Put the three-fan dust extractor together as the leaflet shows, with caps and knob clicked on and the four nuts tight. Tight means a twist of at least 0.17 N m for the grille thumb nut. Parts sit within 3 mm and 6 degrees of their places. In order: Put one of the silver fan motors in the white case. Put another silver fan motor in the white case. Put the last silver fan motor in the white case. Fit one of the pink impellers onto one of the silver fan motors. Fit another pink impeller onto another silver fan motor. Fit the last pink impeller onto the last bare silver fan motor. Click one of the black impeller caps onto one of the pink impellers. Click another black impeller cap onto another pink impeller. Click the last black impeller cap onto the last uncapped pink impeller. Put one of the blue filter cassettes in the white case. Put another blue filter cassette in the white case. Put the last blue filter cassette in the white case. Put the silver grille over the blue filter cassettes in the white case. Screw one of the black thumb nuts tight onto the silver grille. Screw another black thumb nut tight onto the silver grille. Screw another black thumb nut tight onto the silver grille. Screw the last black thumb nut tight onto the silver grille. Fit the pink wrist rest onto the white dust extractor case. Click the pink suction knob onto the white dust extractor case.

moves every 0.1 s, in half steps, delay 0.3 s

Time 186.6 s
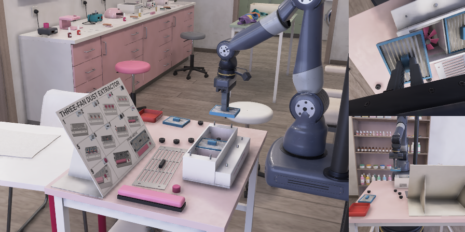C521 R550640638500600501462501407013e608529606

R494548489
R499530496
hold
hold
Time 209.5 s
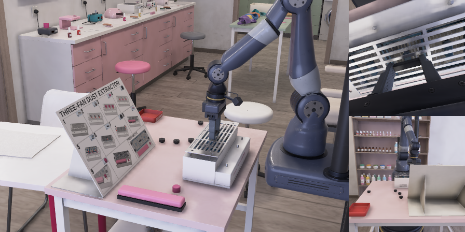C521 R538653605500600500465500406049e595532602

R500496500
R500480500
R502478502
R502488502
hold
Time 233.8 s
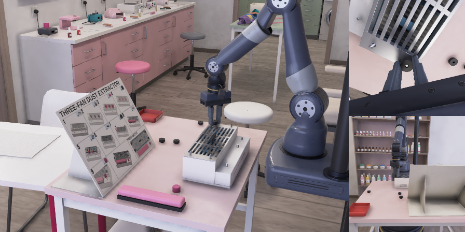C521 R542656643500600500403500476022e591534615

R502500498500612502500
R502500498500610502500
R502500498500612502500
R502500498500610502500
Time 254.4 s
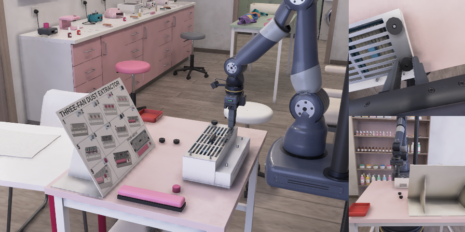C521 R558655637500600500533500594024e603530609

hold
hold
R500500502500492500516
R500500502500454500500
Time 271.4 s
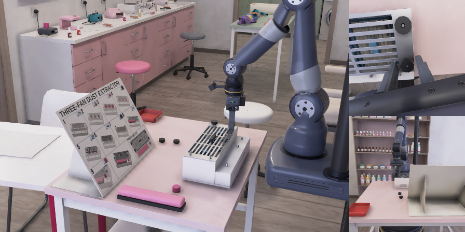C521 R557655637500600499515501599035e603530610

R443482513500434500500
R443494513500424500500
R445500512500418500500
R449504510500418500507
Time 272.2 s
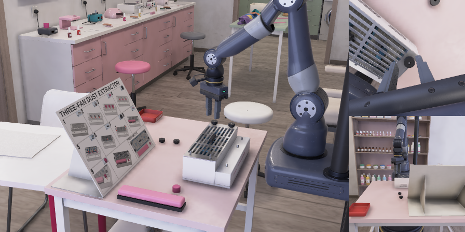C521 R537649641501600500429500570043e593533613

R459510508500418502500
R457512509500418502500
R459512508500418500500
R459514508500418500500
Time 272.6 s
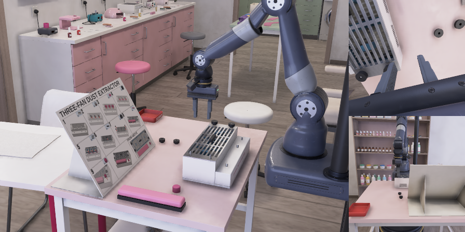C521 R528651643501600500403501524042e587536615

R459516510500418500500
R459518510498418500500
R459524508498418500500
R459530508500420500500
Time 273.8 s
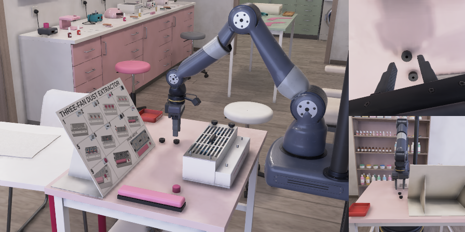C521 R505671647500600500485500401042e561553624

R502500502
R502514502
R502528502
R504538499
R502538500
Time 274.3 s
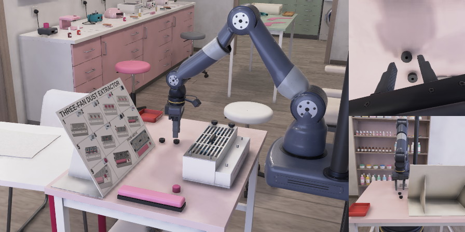C521 R505672648500600500485500401042e560553624

R502524500
hold
hold
hold
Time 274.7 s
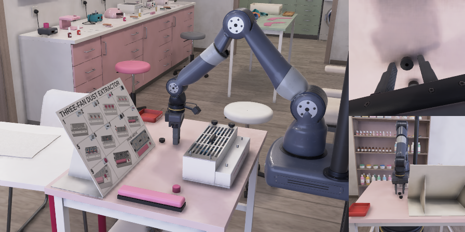C521 R505679648500600500485500401042e557557626

hold
hold
hold
R504498499
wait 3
R502498500500500500471
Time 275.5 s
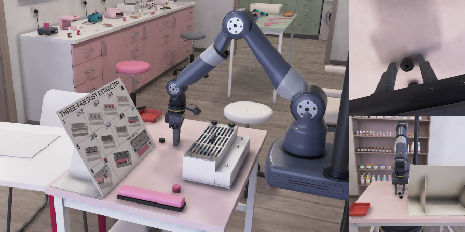C521 R505679647500600500485500401042e557557626

hold
hold
hold
hold
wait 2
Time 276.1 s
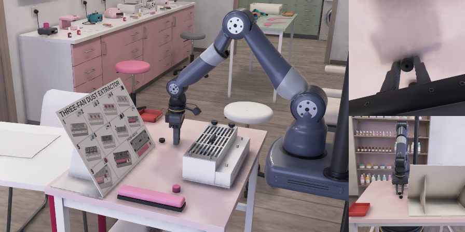C521 R505679647500600500485500401024e557557626

hold
R502482490500494500500
R506462475500482500500
R509452450500456500500
R512452431500430500500
R513458425500418500500
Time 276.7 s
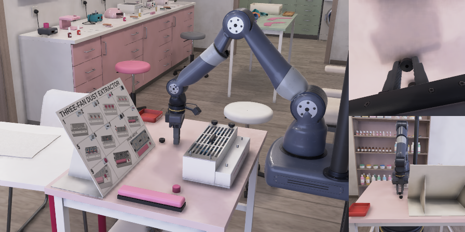C521 R505677646500600500489500401023e559554623

R512466433498422500500
R508480460498450498500
hold
R500500500500498500500
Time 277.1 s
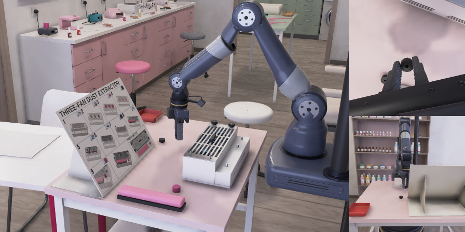C521 R508667632500600501539501408023e565547614

hold
R503496495500494500500
R506488475500464500500
R509478450500432500500
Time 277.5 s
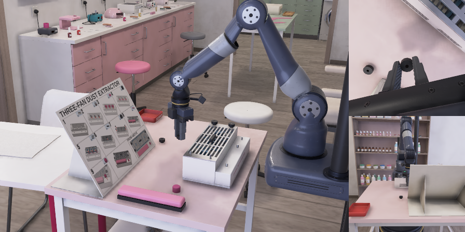C521 R508666628500600500552500415023e565546614

R511472440500418500500
R511470440500416500500
R510474444498416500500
R510474444498414500500
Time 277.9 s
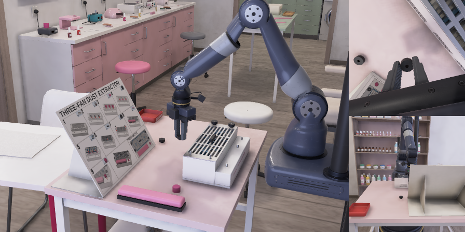C521 R509664623500600500573500432023e567545610

R509472442500416500500
R511472440500416500500
R511472440500414498500
R511472440500414498500
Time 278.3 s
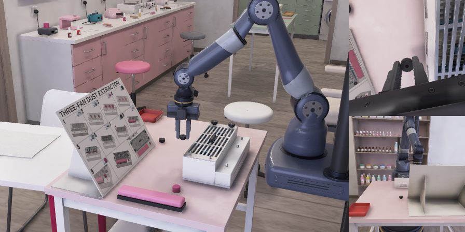C521 R511657608500600500600500497023e574540603

R510470436498416500500
R512470431498416500500
R513468425500416500500
R513470423500422500500
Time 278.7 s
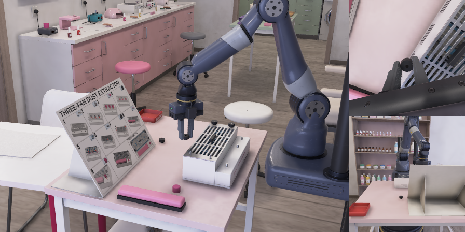C521 R513651594500600501581499558023e579538597

R511482438498448498500
R508498458498474498500
R505504481498490500500
hold
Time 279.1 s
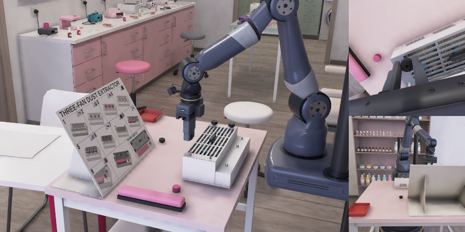C521 R515645578500600501535499594023e583536592

R502498500500500500500
R500498502
hold
hold
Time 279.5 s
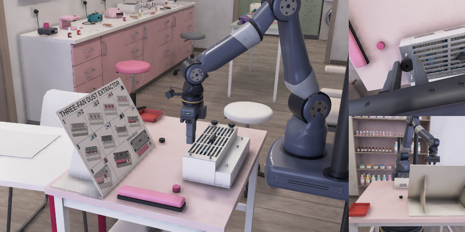C521 R516645574500600500528500596023e583536591

hold
hold
R500500502
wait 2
R502498502
hold
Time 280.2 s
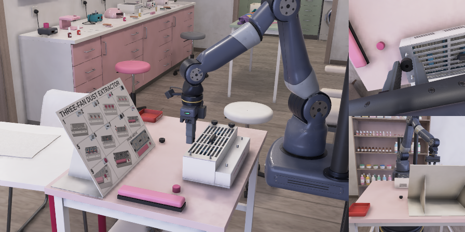C521 R516645574500600500528500596023e582536591

R502508502
R504522501
R504530499
R502524500
R500518502500494500500
R500510502500484500500
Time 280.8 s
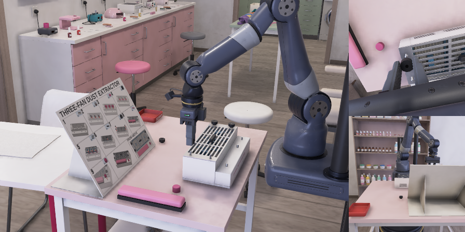C521 R516648574500600500528500596023e580537591

R502506502500476500500
R502506500498474500500
R502510500498474500500
R502512502500474500500
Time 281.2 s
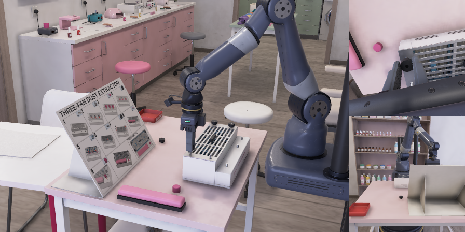C521 R516652574500600500520500598023e579538590

R502510502500480500500
R502508500
R502506502500498500500
hold
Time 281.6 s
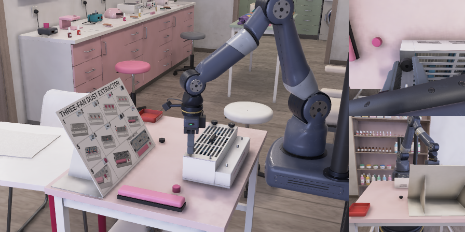C521 R516654574500600500501500600023e577539590

R502502502
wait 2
R504502501500516500500
R506502501500536500500
R506502501500566500500
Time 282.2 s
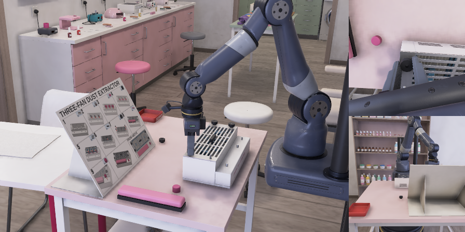C521 R516655574500600500498500600023e577539590

R506502501500594500500
R506502501500608500500
R506502501500610500500
R506502501500610498500
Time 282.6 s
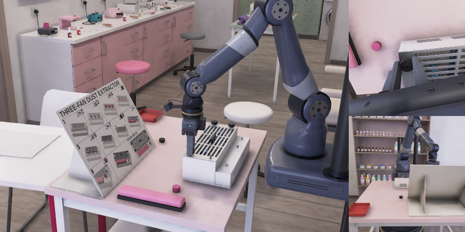C521 R516655574500600500525500597023e577539590

R506502501500610498500
R506502501500608500500
R506502499500610500500
R506502499498610500500
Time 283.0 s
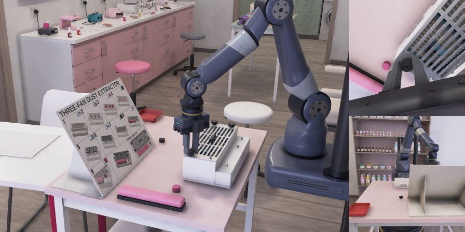C521 R516655574500600500592500540023e577539590

R504502499498608500500
R504502499500610500500
R504502501500610500500
R504502501498608500500
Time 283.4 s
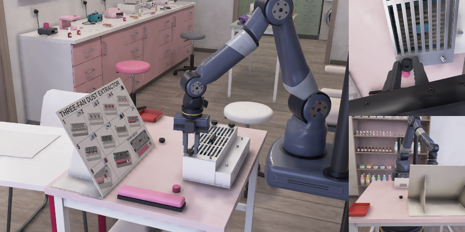C521 R516655574499600500592501461023e577539590

R504500501498610500500
R504500501500610500500
R504500501500610500500
R504500501500608500500
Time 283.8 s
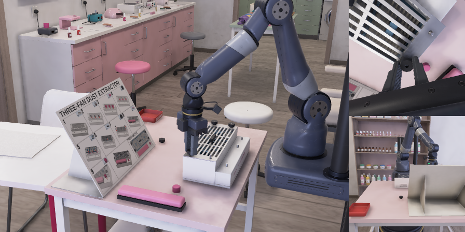C521 R516655574500600500535500406023e577539590

R504500501500610500500
R504500501500610500500
R504500501500610500500
R504500501500610500500
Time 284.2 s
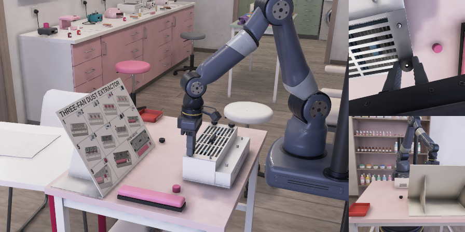C521 R516655574500600500456500410023e577539590

R504500501500610500500
R504500501500610500500
R505500503500610500500
R505500503500608502500
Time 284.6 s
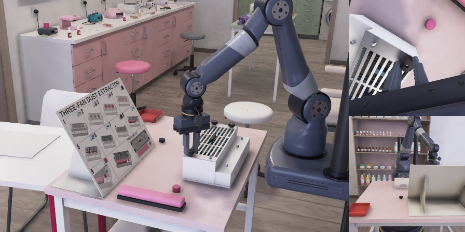C521 R516655574500600500404500471023e577539590

R505500503500610502500
R505500503500608500500
R506500501500602500500
R506500501500564500500
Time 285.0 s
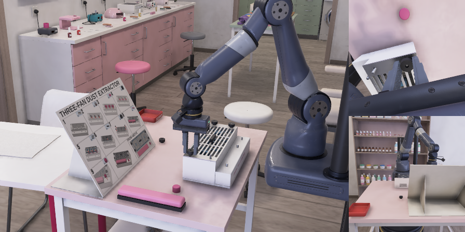C521 R516655574500600500413500549023e577539590

hold
hold
R506500501500502500500
hold
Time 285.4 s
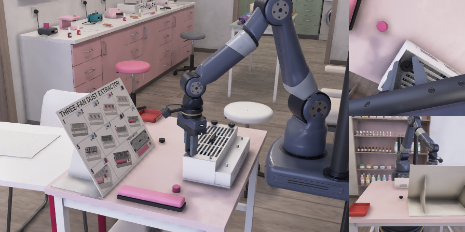C521 R516655574500600500455500589023e577539590

hold
R506500501500500498514
R506500501500500498507
hold
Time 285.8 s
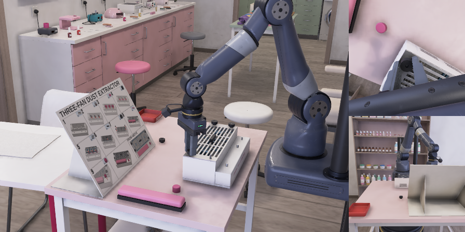C521 R516655574499600500456500590023e577539590

hold
R500498502500492500516
R500498502500454500500
R500498502500414500500
R502498502500394502500
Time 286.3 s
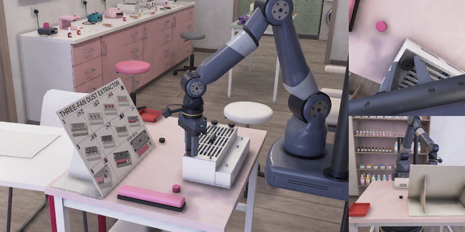C521 R517656574500600499456501590030e577539590

R502500502500390500500
R502500502500390500500
R500500502500390500500
R500498502500390500500
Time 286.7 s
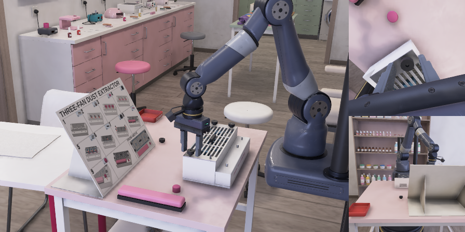C521 R517655574500600500411500545046e577539590

R502498502500390500500
R502498502500390498500
R502498500500392498500
R500500500500390500500
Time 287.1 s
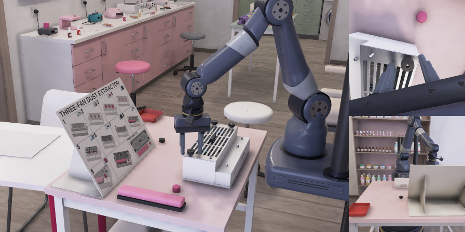C521 R516656574500600500404500474046e577539590

R500500502500390500500
R502498502500390500500
R502498502500390500500
R502498502500390500500
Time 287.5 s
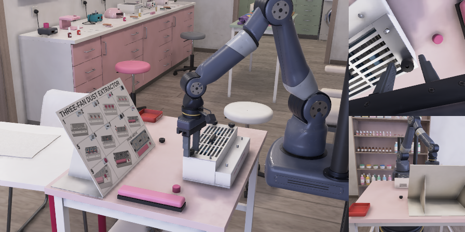C521 R516656574500600500464500407046e577539590

R500500502500390498500
R500500502500392498500
R500500502500390500500
R502498500500390500500
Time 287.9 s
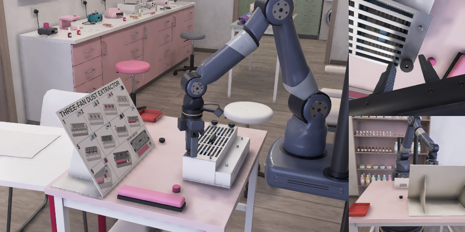C521 R517656574500600500536500407046e577539590

R502498500500390500500
R500498502500390500500
R500498502500394500467
R502498502500414500500
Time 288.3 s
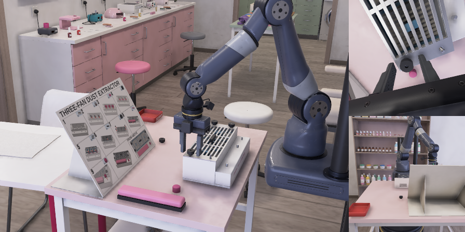C521 R516656574500600500593500463046e577539590

R502500502500446500500
R502500502500512500500
R502500502500576500500
R502500502500606500500
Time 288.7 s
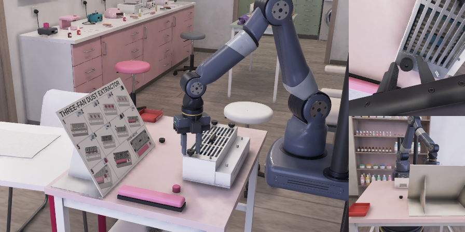C521 R516656574500600500593500537032e577539590

R502500502500612500500
R502500502500610500500
R504500501500612502500
R504500501500612502500
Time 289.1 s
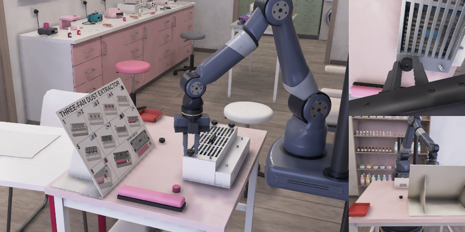C521 R516656574500600500599500488023e577539590

R504500501500610500500
R504500501500610500500
R504500501500612500500
R504500501500610500500
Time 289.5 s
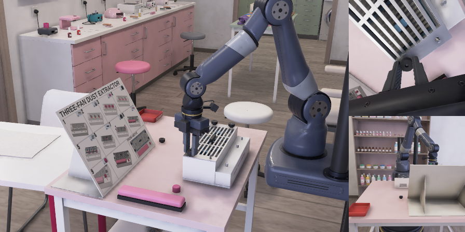C521 R516656574500600500557500418023e577539590

R504500501500612500500
R504500501500610500500
R504500501500610500500
R504500501500612502500
